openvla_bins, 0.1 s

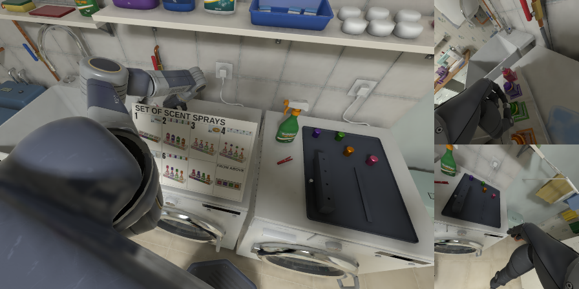R 463 297 301, 0 62 79, 63 -61 48, 96, tips 15 -12 123, 21 106 124, 4 106 125, -13 107 122, -28 104 102. L -178 -132 844, 0 61 79, 96 23 -17, 2, tips 17 -34 106, 19 -56 107, 7 -45 63, -10 -43 56, -22 -42 51. Base. Head 39 52. Camera 675, 0 -62 -79

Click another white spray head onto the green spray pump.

128 128 128 128 128 128 255 128 128 128 128 128 128 128 128 128 128 128 128 128 128 128 128 129 128 128 128 128 0 128 128 128 128 128 128 128 128 128 128 128 128 128 128 128 128 128 128 128 128
